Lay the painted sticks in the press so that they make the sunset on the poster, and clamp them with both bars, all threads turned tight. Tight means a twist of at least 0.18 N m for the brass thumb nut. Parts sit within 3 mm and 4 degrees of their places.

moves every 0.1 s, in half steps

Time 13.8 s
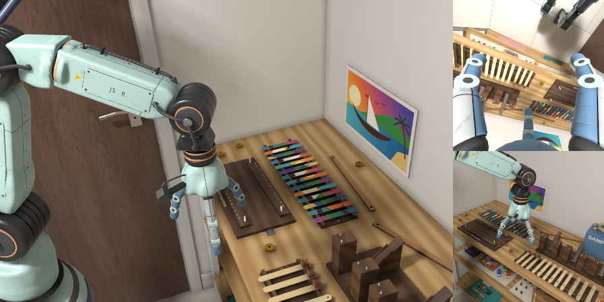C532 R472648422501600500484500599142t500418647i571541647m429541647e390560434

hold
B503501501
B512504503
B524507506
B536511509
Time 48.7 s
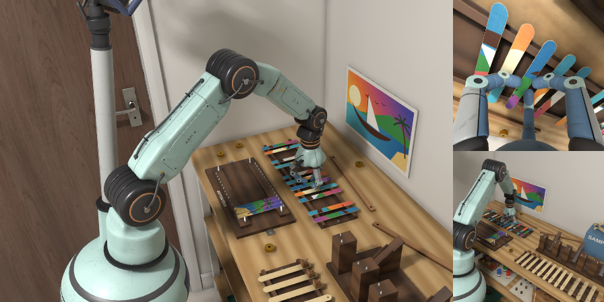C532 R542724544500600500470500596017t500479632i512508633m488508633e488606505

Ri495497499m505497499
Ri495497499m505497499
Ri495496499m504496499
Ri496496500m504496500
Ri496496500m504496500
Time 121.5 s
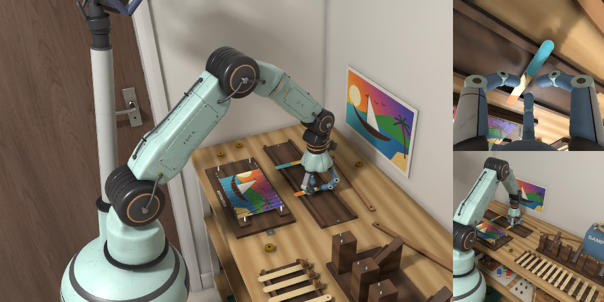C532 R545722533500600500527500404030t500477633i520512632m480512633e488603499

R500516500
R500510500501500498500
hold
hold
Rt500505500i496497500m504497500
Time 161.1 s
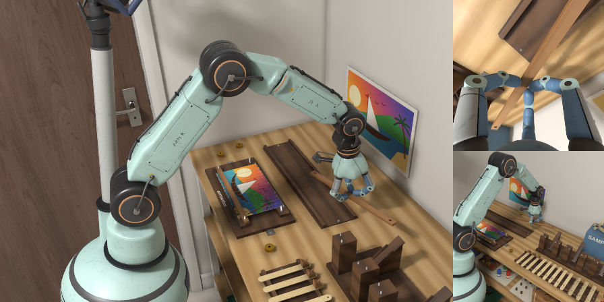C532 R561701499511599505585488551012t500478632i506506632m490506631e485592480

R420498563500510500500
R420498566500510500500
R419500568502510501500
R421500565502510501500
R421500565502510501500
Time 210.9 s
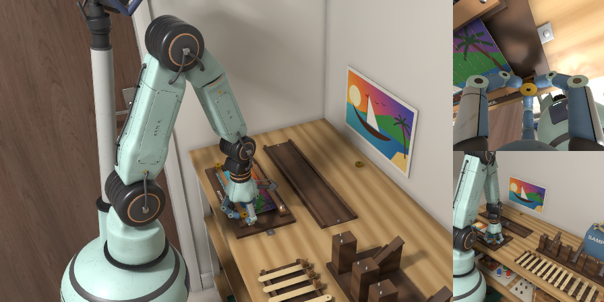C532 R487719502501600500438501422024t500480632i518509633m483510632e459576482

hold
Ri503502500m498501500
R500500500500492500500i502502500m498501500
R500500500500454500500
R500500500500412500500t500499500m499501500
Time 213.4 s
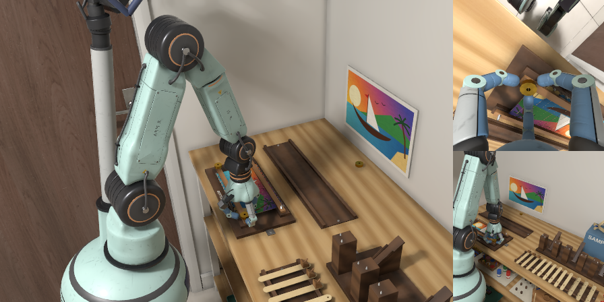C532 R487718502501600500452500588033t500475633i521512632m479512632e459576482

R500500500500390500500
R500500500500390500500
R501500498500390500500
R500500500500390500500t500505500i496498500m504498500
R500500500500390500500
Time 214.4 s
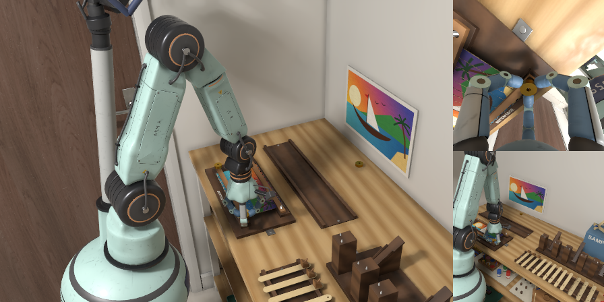C532 R487718502500600500411500454024t500481633i517510633m482510633e460576482

R500500500500508500500t500506495i490494493m511494493
R500500500500546500500m510494494
R500498500500588500500t500507497i490494494
R500498500500608500500t500507496i490494493m510493494
R500498500500610500500t500508495i489493492m511492492
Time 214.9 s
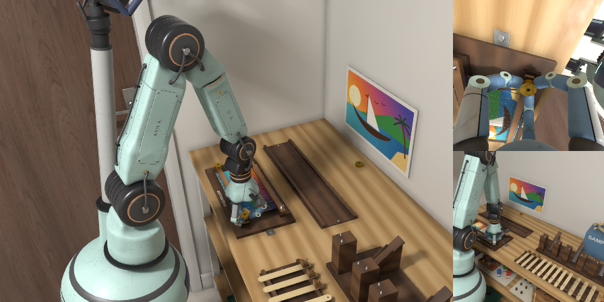C532 R487719502500600500400500507021t500482632i515509632m484510632e460576482

R500498500500612500500t500509494i487492491m512491491
R501498498500610500500
R501498498500610500500m512491491
R501498498500612500500t500509495
R501498498500610500500
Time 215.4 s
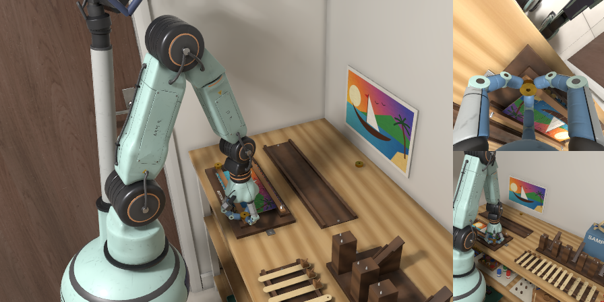C532 R487719502501600501457500590020t500482632i515509632m485510632e460576482

R501498498500610500500
R501498498500612500500
R501498498502612501500
R501498498502612501500
R498498499500612500500
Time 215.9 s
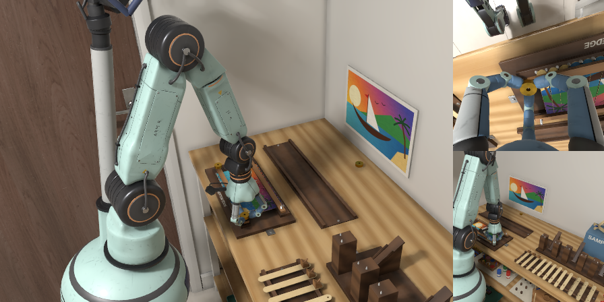C532 R487719502501600501557499582020t500482632i516509632m485510632e460576482

R498500499500610500500
R500500497502610501500
R498498499502612501500
R498498499500612500500
R498500499500612500500i487492490m511490491
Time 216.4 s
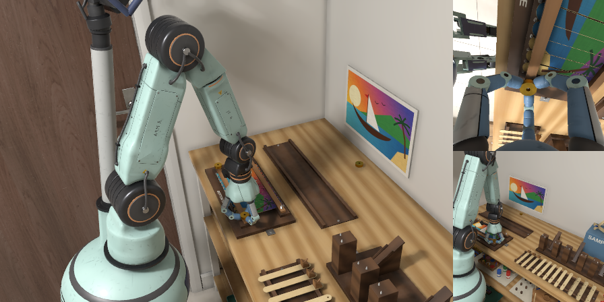C532 R487719502501600500600499491020t500482632i516509632m485510632e460576482

R500500500500610500500
R500498500500610500500
R500498500500610500500
R500500500500610500500
R500500500500612500500
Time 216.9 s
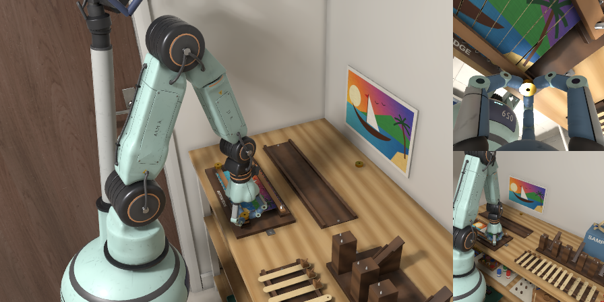C532 R487719502501600500543500410020t500482632i515509632m485509632e460576482

R500498500500612500500
R500498500500612500500t500507496i490494494m509492494
R500500500500612500500t500503499i496498498m503497498
R500500500500604500500t500499500i501500500m499500500
R500500500500564500500t500497500i503501500m498502500
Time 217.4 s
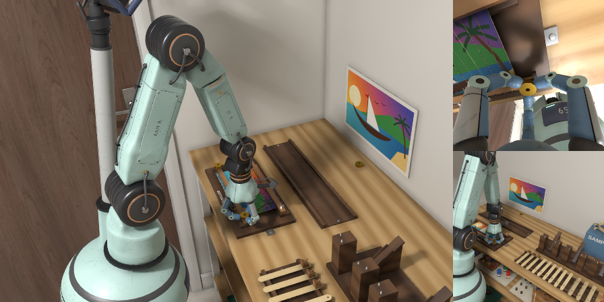C532 R487719502500600500444500417022t500481632i516509632m483509632e460576482

Rt500495500i504502500m496502500
R502500501t500495500i505503500m496502500
Rm496502500
R500500500500492500500t500499500i502502500m498501500
R498500499500454500500
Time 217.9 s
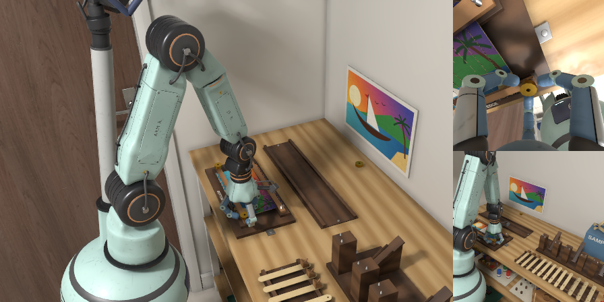C532 R487719502500600500438501422033t500475632i521512632m479512632e460576482

R500500500500412500500
R500500500500392500500
R500500500500390500500
R500500500500390500500
R500500500500390500500
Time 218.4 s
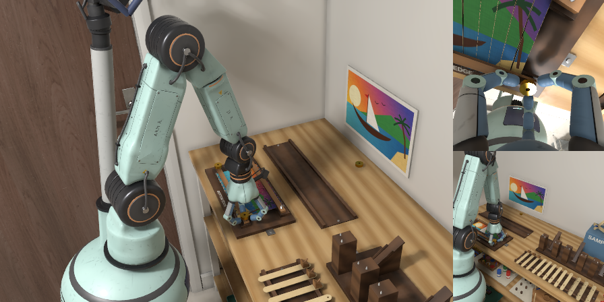C532 R487719502500600500527500404033t500475632i521512632m479512632e460576482

R500500500500388500500
R500500500500390500500
R500500500500390500500
R500500500500388500500
R500500500500390500500
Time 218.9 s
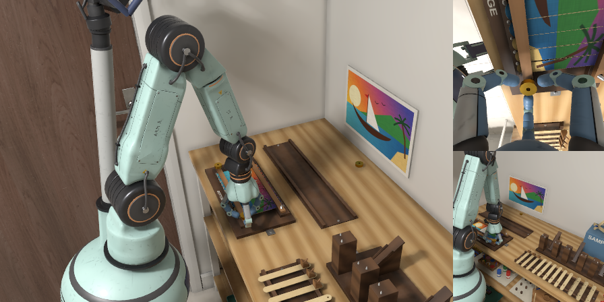C532 R487719502501600500597499475033t500475632i521512632m479512632e460576482

R500500500500390500500
R500500500500390500500
R500500500500390500500
R500500500500390500500
R500500500500390500500
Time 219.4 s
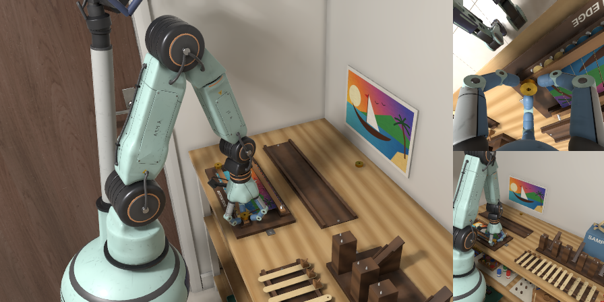C532 R487719502501600501570499572033t500475632i521512632m479512632e460576482

R500500500500388500500
R500500500500388500500
R500500500500390500500
R500500500500390500500
R500500500498388499500
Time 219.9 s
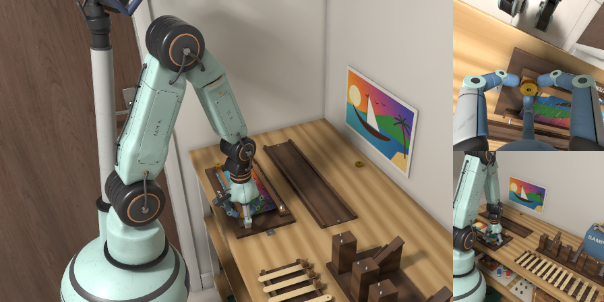C532 R487719502500600501484499599033t500475632i521512632m479512632e460576482

R500500500498388499500
R500500500500390500500
R500500500500390500500
R500500500500390500500
R500500500500390500500t500506500i496498500m504498500
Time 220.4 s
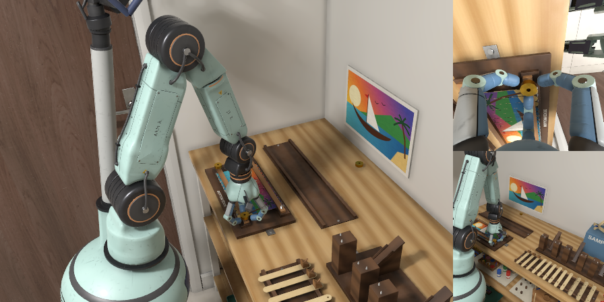C532 R487719502500600500403500524033t500475632i521512632m479512632e460576482

R500500500500392500500
R500500500500398500500i496498500m504498500
R500500500500434500500t500503500i496497500m504498500
Rt500498500i496497500m504498500
Rt500499500i500499500m501500500
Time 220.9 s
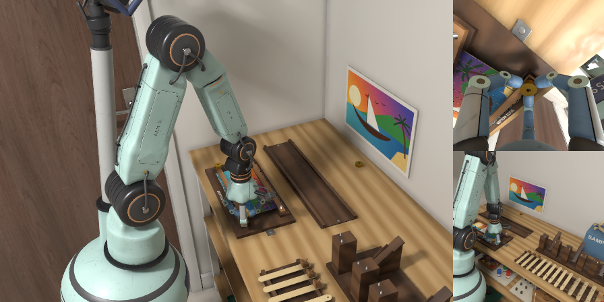C532 R487719502500600500410500456023t500480633i517510633m483510633e460576482

Rt500503498i495497497m505497497
R500500500500508500500t500508495i490495493m510494493
R500500500500546500500t500511493i486493490m514492490
R500500500500588500500
R500498500500606500500t500509495
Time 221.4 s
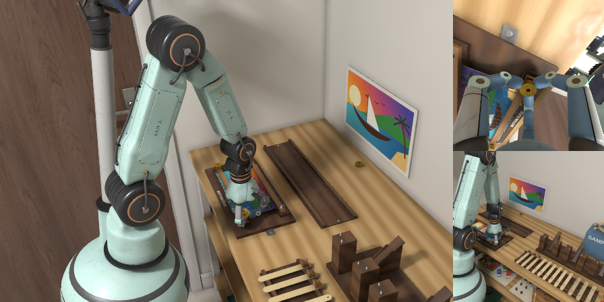C532 R487719502500600500401500488020t500482631i516508632m484509632e460576482

R500498500500612500500m512492491
R500498500500610500500
R500498500500610500500t500508495
R502498501500612500500
R502498501500610500500
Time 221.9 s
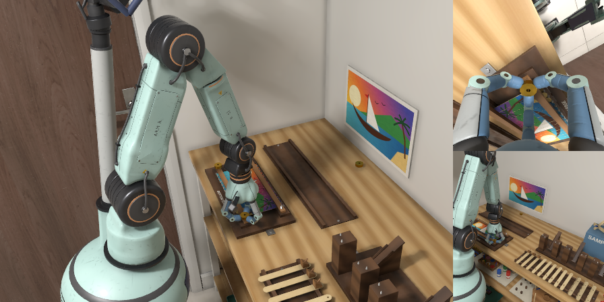C532 R487719502501600501440500580020t500482632i516508632m484509632e460576482

R500498500500610500500
R500498500500610500500
R502498501500610500500
R501498498500612500500
R501498498502612501500
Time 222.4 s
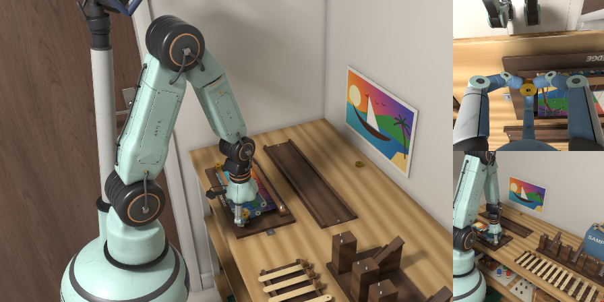C532 R487719502501600500539499592020t500482632i516508632m485509632e460576482

R501498498502610501500
R501498498500610500500
R500498500500610500500
R501498498502610501500
R501498498502612501500
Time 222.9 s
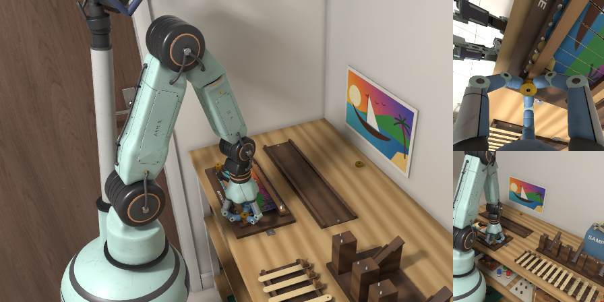C532 R487719502501600501599499512020t500482632i516508632m485509632e460576482

R500498500500610500500
R498498499500610500500i486496491m511491491
R498496499500612500500
R498496499500612500500
R498498499500610500500
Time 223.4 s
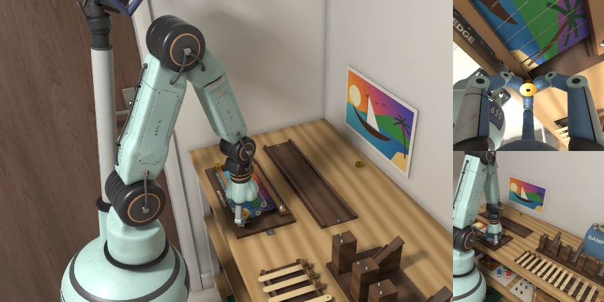C532 R487719502501600500560500420020t500482632i515509632m484509632e460576482

R498498499500610500500
R498496499500610500500
R498496499500612500500t500506497i490496494m509493494
R500498500500612500500t500502499i496499498m503498498
R500498500500604500500t500499500i501500500m499500500
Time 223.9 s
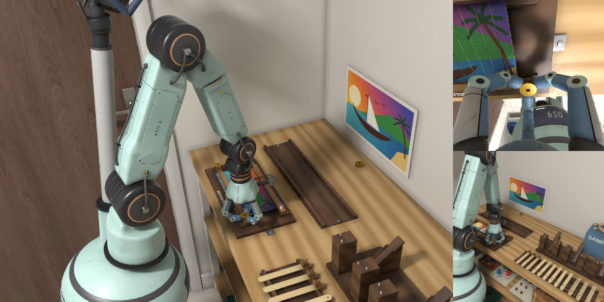C532 R487719502500600500461500408021t500481632i516509632m484509632e460576482

R500498500500562500500t500497500i503502500m498501500
R499498502500522500500t500495500i504502500m496502500
hold
hold
R500500500500454500500i501501500
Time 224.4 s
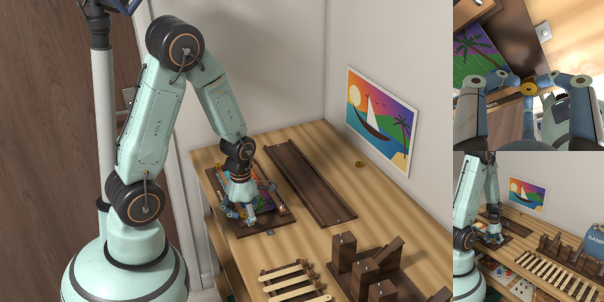C532 R487719502500600500437500423031t500476632i520511632m480511632e460576482

R500500500500406500500i501501500m499501500
R500500500500390500500
R500498500500392500500i501501500
R501498498500388500500
R501500498500388500500
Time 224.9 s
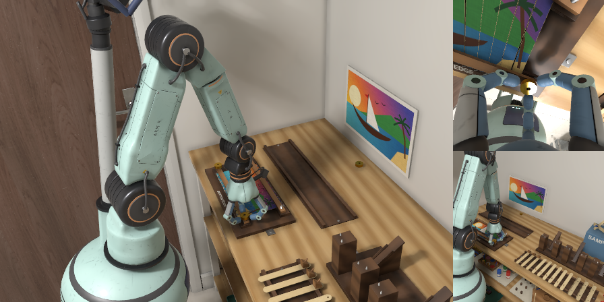C532 R487718502501600500529500404033t500476632i521512632m479512632e459576482

R500500500500390500500
R500500500500390500500
R500500500500392500500
R500500500500390500500
R500500500500388500500
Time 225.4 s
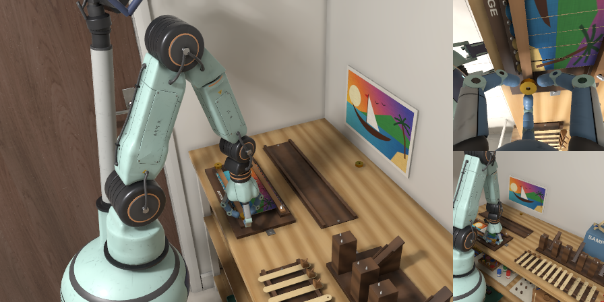C532 R487718502501600500597499476033t500476632i521512632m479512632e459576482

R500500500500388500500
R500500500500390500500
R500500500500390500500
R500500500500390500500
R500500500500392500500
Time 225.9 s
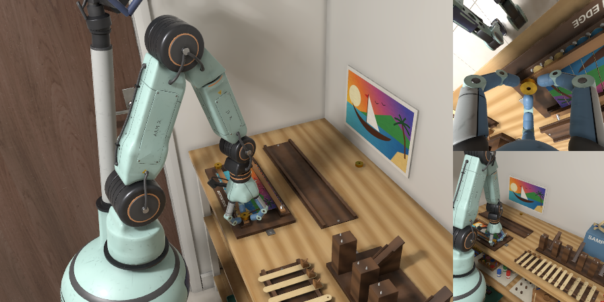C532 R487718502501600501569499573033t500476632i521512632m479512632e459576482

R500500500500390500500
R500500500500390500500
R500500500500390500500
R500500500498390499500
R500500500498390499500
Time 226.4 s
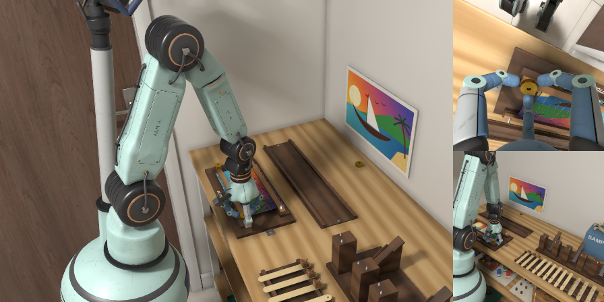C532 R487718502501600500472500596033t500476632i521512632m479512632e459576482

R500500500500390500500
R500500500500390500500
R500500500500388500500
R500500500500388500500
R500500500500388500500t500505500i496498500m504498500
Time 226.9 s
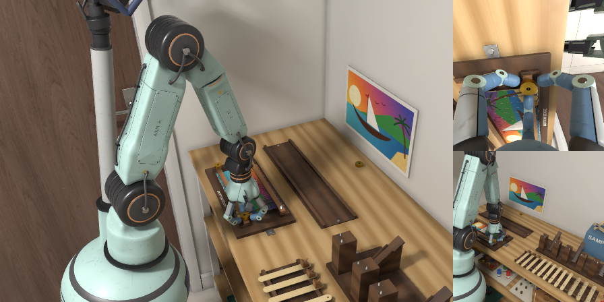C532 R487718502500600500403500523033t500476632i521512632m479512632e459576482

R500500500500390500500
R500500500500398500500m504498500
R500500500500436500500t500503500i496498500m504498500
R500500500500478500500t500498500i496498500m504498500
Ri496498500m500501500
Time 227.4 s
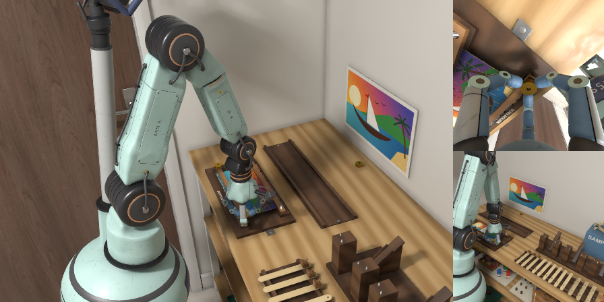C532 R487718502500600500411500455023t500480633i517510633m483509633e460576482

Rt500503498i496497497m505498497
R500500500500508500500t500507496i491495493m510495493
R500500500500546500500t500509496i489494492m513494492
R500500500500588500500t500506497i491495494m510495494
R500500500500608500500t500506497i490495494m510495494
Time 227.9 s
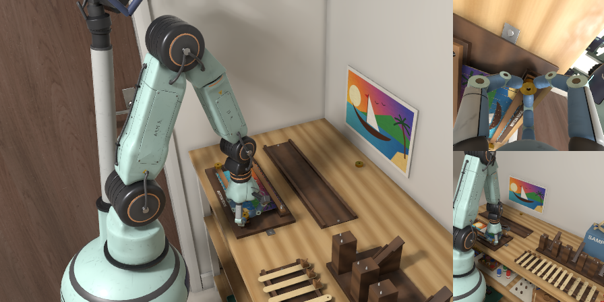C532 R487719502500600500401500487021t500481631i516509632m484509632e460576482

R500500500500612500500t500507496i489494492m511494492
R500500500500612500500t500508495i487494491m513493491
R500498500500610500500
R500498500500610500500t500508495
R500498500500610500500
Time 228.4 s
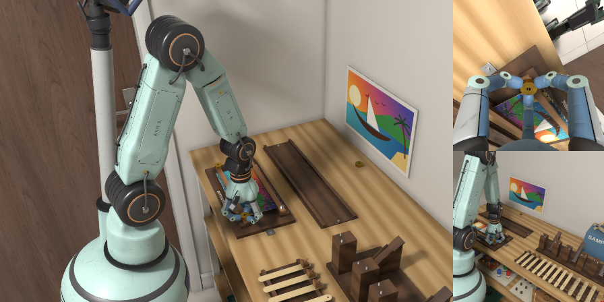C532 R487719502501600500432500573020t500482631i516509632m484509632e460576482

R500498500500610500500
R500498500500612500500
R500498500500612500500
R500498500500610500500t500505497i490497494m508495495
R500498500502610501500
